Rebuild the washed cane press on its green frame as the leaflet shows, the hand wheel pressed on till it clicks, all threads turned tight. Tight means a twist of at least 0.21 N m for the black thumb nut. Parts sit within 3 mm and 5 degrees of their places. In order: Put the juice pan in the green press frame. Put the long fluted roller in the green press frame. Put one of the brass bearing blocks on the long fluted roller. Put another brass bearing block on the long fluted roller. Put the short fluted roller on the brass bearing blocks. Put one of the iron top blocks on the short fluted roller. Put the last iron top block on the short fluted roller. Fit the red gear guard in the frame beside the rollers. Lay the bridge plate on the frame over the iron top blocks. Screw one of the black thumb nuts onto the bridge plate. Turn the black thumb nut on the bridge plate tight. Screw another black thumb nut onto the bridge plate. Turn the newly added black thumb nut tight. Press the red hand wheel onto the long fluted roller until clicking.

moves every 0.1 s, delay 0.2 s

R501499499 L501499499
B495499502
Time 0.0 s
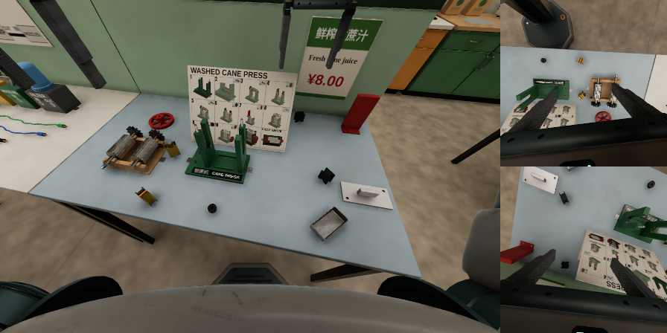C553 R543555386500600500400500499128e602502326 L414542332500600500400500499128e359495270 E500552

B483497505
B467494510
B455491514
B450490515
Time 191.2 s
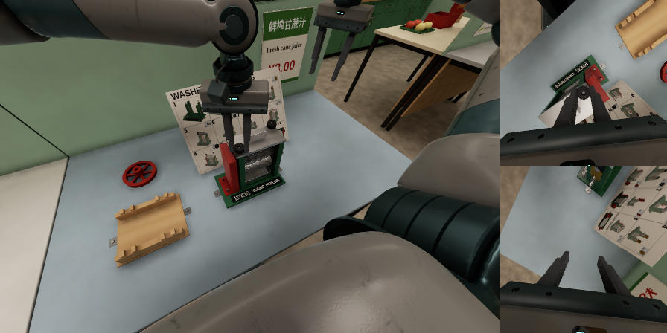C553 R563567399500600500421500561066e622514339 L496584330500600500401500514027e416507303 E474552

L500502498500566500500e498524509
L500502499500566500500
L500502499500566500500
L500502499500565499500
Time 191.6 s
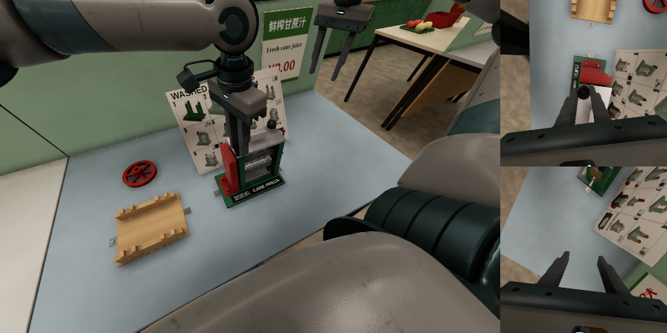C553 R563567399500600500421500561066e622514339 L496584330500600500440500580027e415515306 E474552

L500502499500565499500e499521506
L500502499500565500500
L500501499500565500500
L500501499500565500500
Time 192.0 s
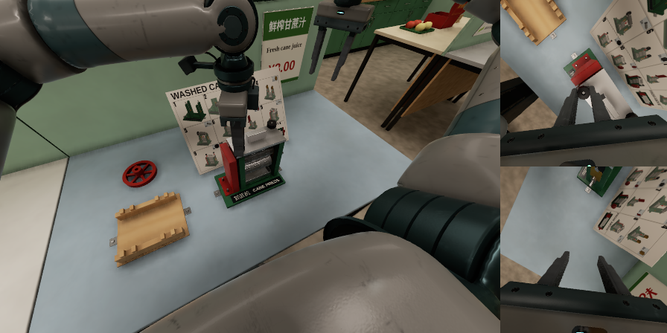C553 R563567399500600500421500561066e622514339 L496584330500600500514500599027e414522309 E474552

L500501499500565500500
L500501499500566500500e502518505
L500501499500566500500
L500501499500566500500
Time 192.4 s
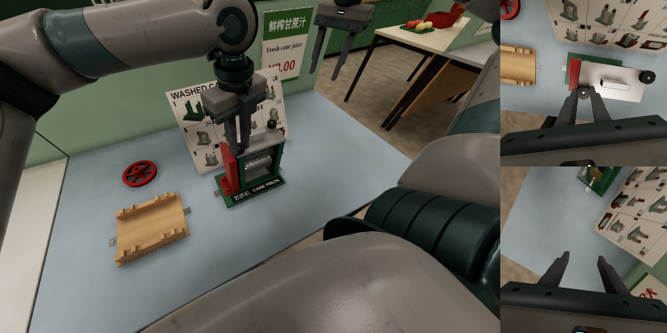C553 R563566399500600500421500561066e622514339 L496584330500600500579500561027e415528310 E474552

L500501499500565500500e499501500
L500501499500565500500e499496499
L500501499500565500500
L500501499500565500500
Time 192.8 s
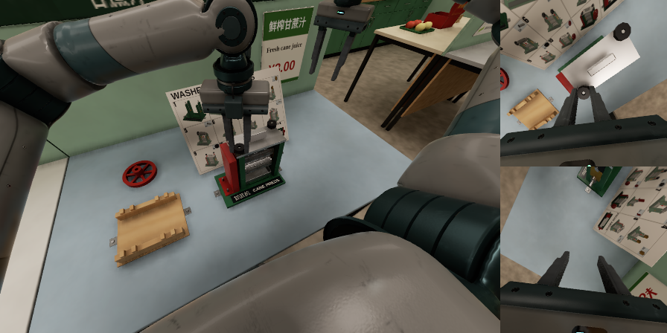C553 R563567399500600500421500561066e622515339 L496584330500600500599500487027e415532311 E474552

L500501499499562500500
L500501499500544500500
L500501499500523500500
hold
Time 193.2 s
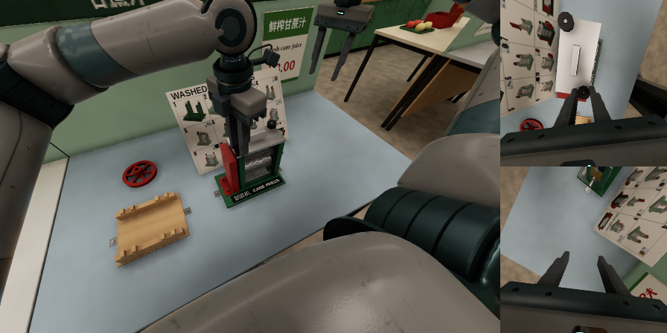C553 R563567399500600500421500561066e622515339 L496584330500600500563500422027e415534312 E474552

hold
hold
L500501499500500500510
hold
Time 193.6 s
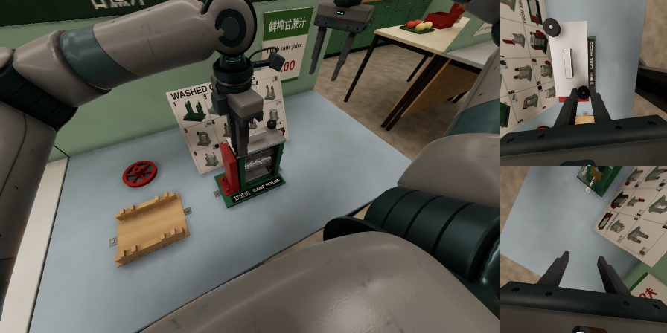C553 R563567399500600500421500561066e622515339 L496584330500600500554500416027e415535312 E474552

hold
hold
L500499498500497500500
L500499498500478500500e500489498
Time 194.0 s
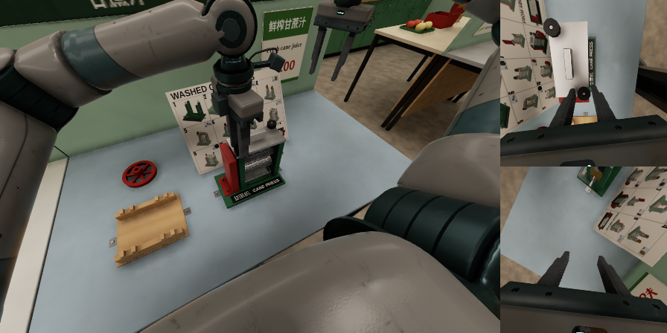C553 R563567399500600500421500561066e622515339 L496585330500600500554500416037e415535312 E474552

L500499498500456500500e496471493
L499499499500439500500
L499498499500433500500e499472493
L499499499500432500500
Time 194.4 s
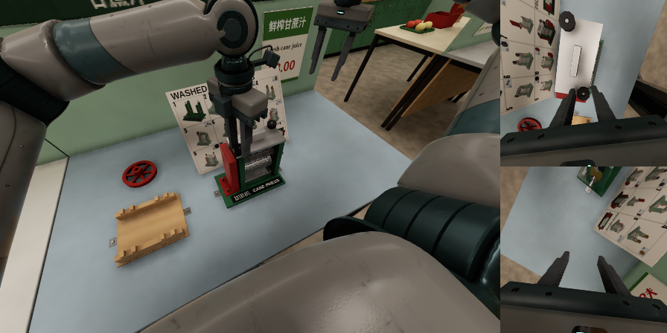C553 R563567399500600500421500561066e622514338 L496585330500600500577500437037e415531311 E474552

L500499499500433500500
L500499499501434500500e501483495
L499499498501436500500
L499499498501436500500e500489496
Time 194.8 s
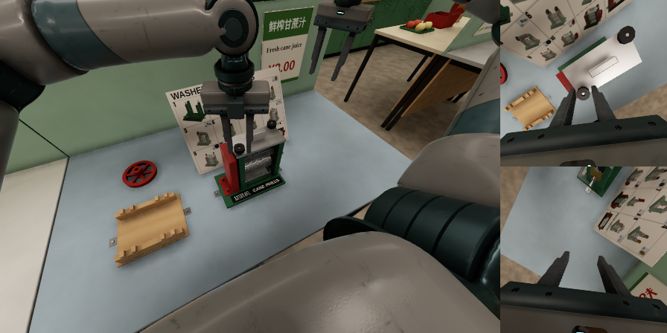C553 R563567399500600500421500561066e622514339 L496585330500600500599500513037e414523309 E474552

L499499498500435500500
L500499498500433500500
L500499499500432500500e503481494
L500499499500432500500
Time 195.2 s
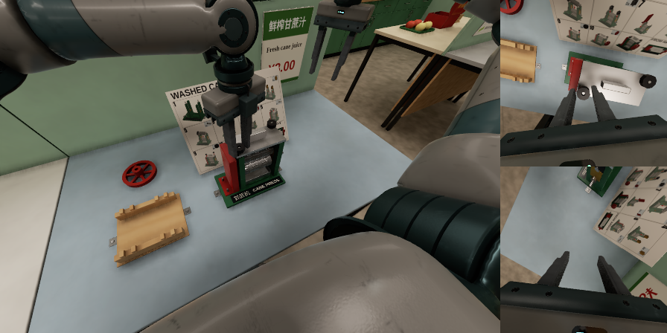C553 R563566399500600500421500561066e622514339 L496584330500600500561500579037e414517307 E474552

L500499498500432500500
L499499498500432500500e505477491
L499499498500432500500
L499498499501432500500
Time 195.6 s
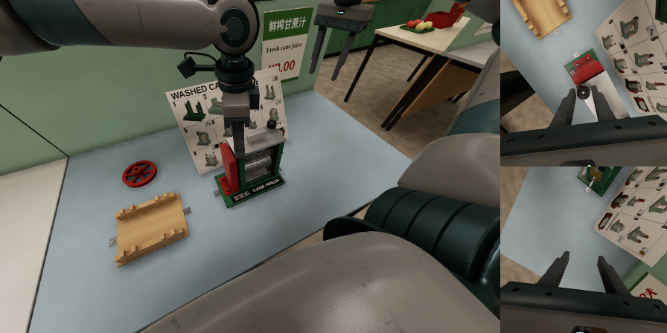C553 R563567399500600500421500561066e622514339 L496585330500600500483500599037e415510305 E474552

L500498499501432500500e509475490
L500499499500432500500
L500499499500432500500e512473488
L499499498500433500500
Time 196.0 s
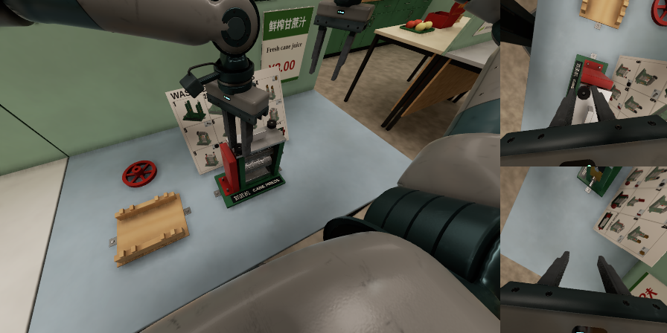C553 R563567399500600500421500561066e622514339 L496585330500600500416500555037e418501301 E474552

L499499498500433500500e516472486
L500499498500432500500
L500499499501432500500
L500499499501432500500e522473484
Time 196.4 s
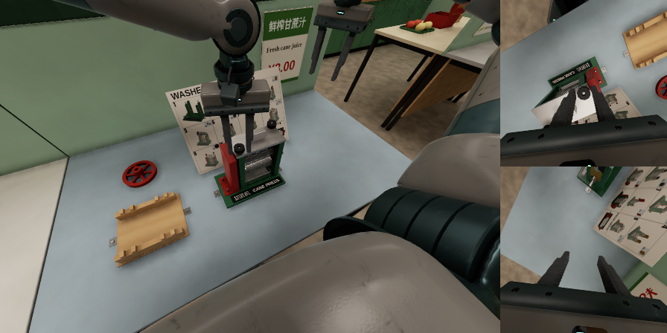C553 R563567399500600500421500561066e622514339 L496585330500600500403499476037e422492296 E474552

L499499498501432500500
L499499498500432499500e527474481
L499499499500434499500
L499499499500451500500
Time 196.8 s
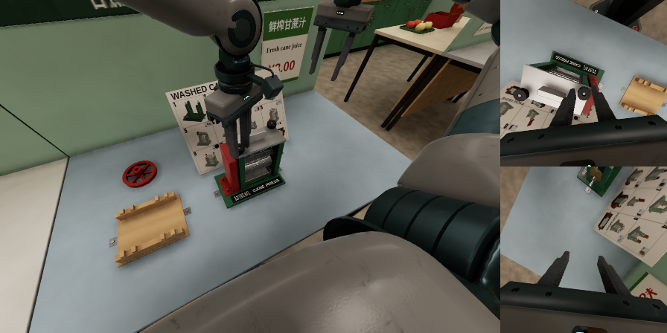C553 R563567399500600500421500561066e622514339 L496585330499600500452500412037e430482290 E474552

L500498499501473500500
hold
L499499499500498500463
L499500498500500500500
